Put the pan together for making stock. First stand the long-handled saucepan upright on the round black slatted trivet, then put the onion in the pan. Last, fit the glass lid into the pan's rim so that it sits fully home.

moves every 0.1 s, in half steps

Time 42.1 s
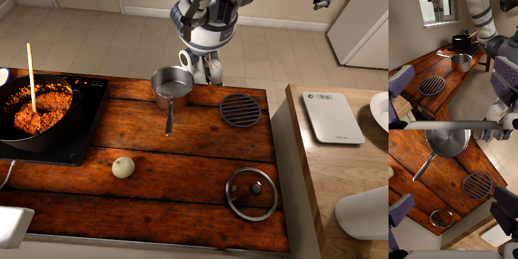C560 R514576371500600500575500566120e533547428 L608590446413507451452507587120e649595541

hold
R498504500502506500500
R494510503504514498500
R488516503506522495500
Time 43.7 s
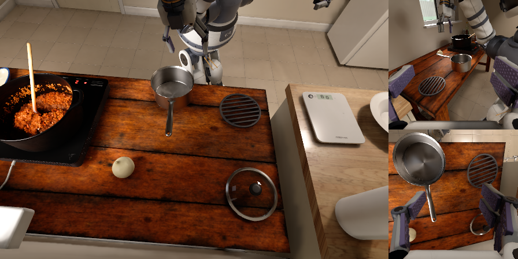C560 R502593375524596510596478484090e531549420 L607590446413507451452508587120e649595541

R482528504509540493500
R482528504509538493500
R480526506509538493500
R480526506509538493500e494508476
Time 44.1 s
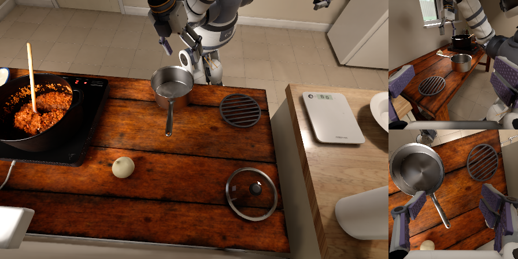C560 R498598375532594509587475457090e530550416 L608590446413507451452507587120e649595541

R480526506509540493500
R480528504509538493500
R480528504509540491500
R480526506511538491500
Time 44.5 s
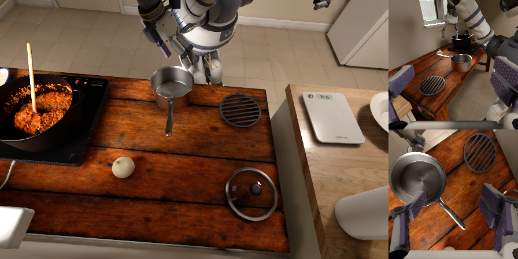C560 R494604376540592505570473434090e528551412 L607590446413507451452507587120e649595541

R482526506511538493500
R480526504509538493500e492510477
R480526504509540493500
R480526504509540493500
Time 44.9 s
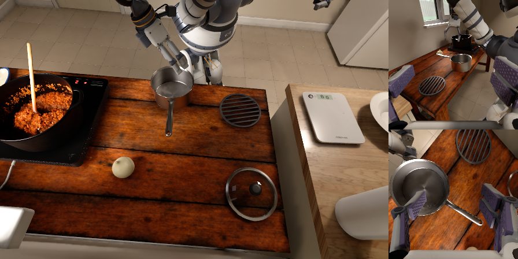C560 R490609377545589500548475416090e525553408 L608590446413507451452507587120e649595541

R480528504509540493500
R480528504509538493500
R480526506509538493500
R480526506509538493500e488512477
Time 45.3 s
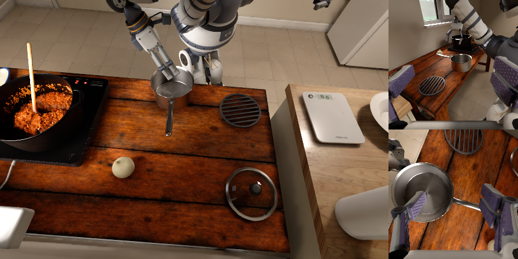C560 R486614378549587493523479405090e522554404 L607590446413507451452507587120e649595541

R480526504509540493500e488514475
R480528504509540491500e486514473
R480526504509538493500
R480528506509538493500
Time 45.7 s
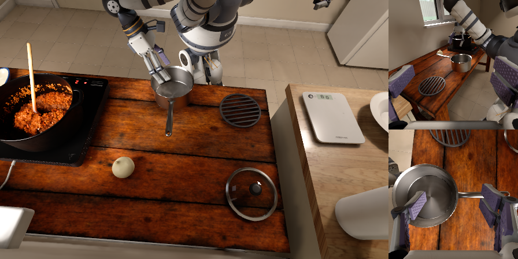C560 R482620379551585485495485401090e519556399 L607590446413507451452508587120e649595541

R480526504509538493500
R480526504509538493500
R480526504509540493500
R480528504509540493500
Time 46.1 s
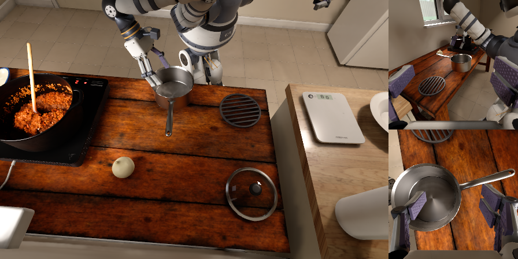C560 R479625380550583476467492406090e515558395 L608590446413507451452507587120e649595541

R480528504509540491500e482516478
R478528504509538491500e482518476
R478526504509538493500
R480526506509538493500
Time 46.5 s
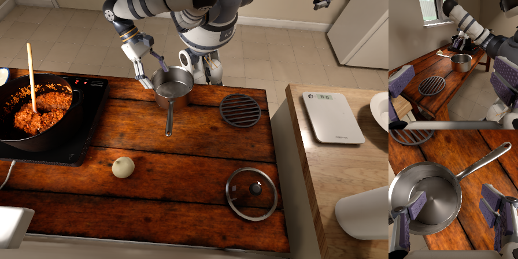C560 R474630381547582468443501418090e511561391 L607590446413507451452507587120e649595541

R480526506509540493500
R484538501509534493500
R492558499508524495500e484528473
R499572494504514498500
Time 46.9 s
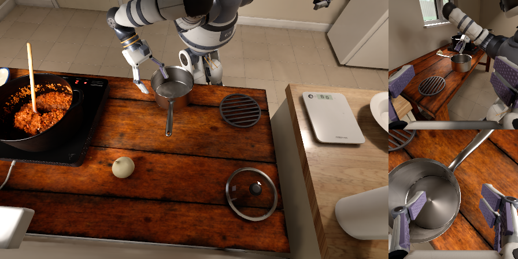C560 R472640381544582463428508431090e507565387 L608590446413507451452507587120e649595541

R505576491
R507568493
R506552495
R504532498
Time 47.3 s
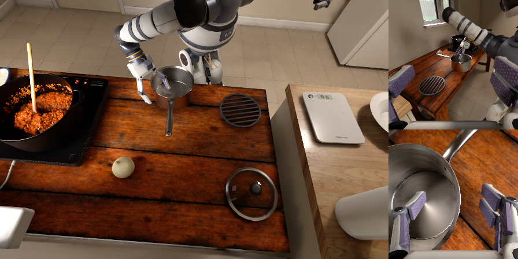C560 R473652379544582462427508433090e503570383 L608590446413507451452507587120e649595541

hold
hold
hold
hold
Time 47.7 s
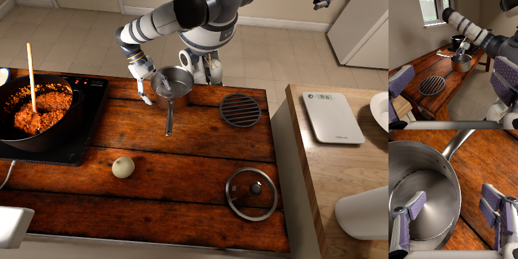C560 R473653379543582462427508432090e503570383 L608590446413507451452507587120e649595541

R498508496500500500460
R497516492500500500460
R497518490500500500460
R497512492e499512492
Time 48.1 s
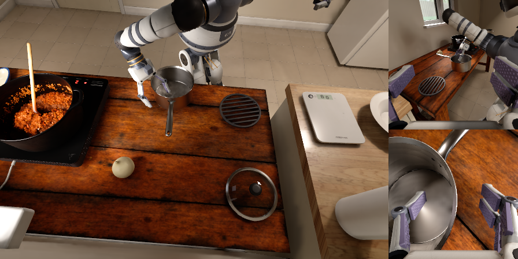C560 R473656378544582463427508432089e502571382 L607590446413507451452507587120e649595541

R498506496
R500504498500500500462
hold
R500500500500500500460
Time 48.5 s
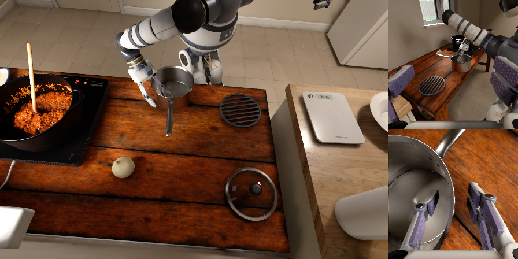C560 R473656378544582463427508432046e502573382 L607590446413507451452508587120e649595541

R500498500500500500460
R500498500500500500463
R500500500
hold
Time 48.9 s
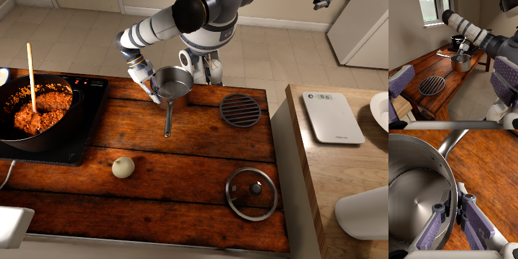C560 R473656378543582462427507432007e502572382 L608590446413507451452507587120e649595541

hold
R500496500
R500476500
R504452500
R518426496500498498500
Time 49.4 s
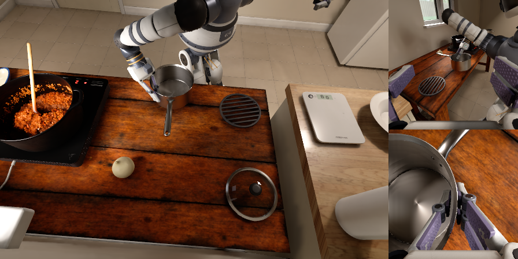C560 R473652378543582463427507432007e504571383 L607590446413507451452507587120e649595541

R537414491500494498500
R566434480500490498500e587482534
R592466472500486498500
R608492468500484496500
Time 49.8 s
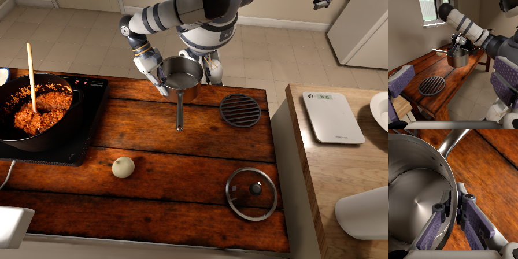C560 R484640374544583465430506429007e522567390 L607590446413507451452507587120e649595541

R610500468502482496500
R608502470502482496500e586518542
R610504468502482496500e582526543
R610504468500482496500e574528545
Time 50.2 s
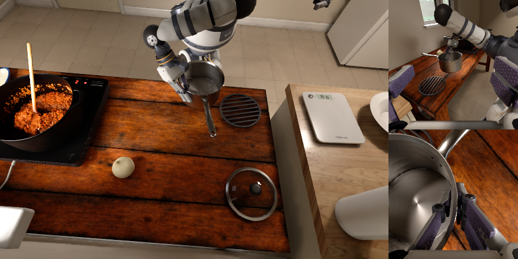C560 R506641367547583470439507421007e541571399 L607590446413507451452507587120e649595541

R608504470500482496500e555508553
R610504470502482496500e537492555
R610502468502484496500e519474555
R609502466500482496500e504464548
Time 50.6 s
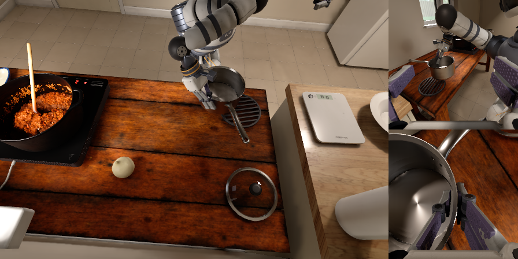C560 R528643361551583476448507415007e551571410 L607590446413507451452508587120e649594541

R606504468500482496500e491464533
R594498471500484496500e482466520
R582496477502488496500e477468510
R561496482502490496500e476474500
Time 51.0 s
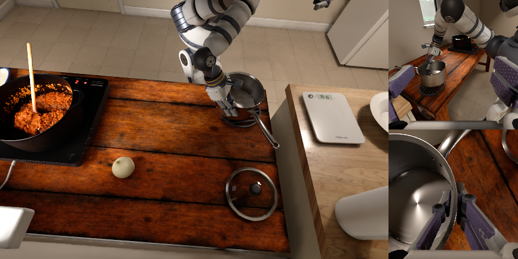C560 R547644355552583481457507410007e550566416 L608590446413507451452507587120e649595541

R543494486e475478494
R523494492499496494500e481484494
Re487492493
hold
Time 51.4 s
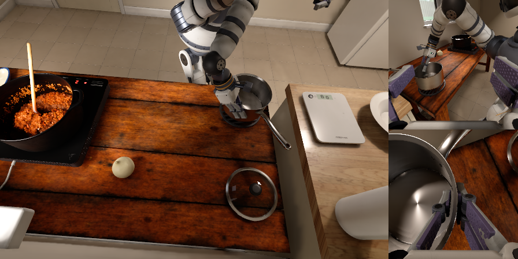C560 R553644354554582482460507409007e547563416 L608590446413507451452507587120e649595541

hold
R500496500504500498500
hold
hold
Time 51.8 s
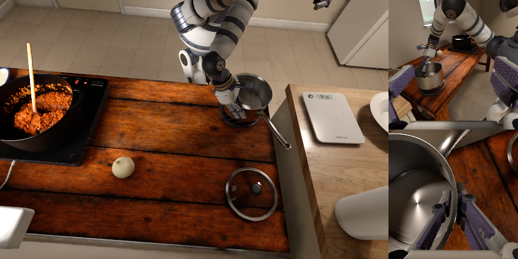C560 R553644354555582483460508409007e547563416 L608590446413507451452507587120e649595541

R498498500
R498506500e493496493
R498522502502500500500e489494489
R498532504502500502500e489496487
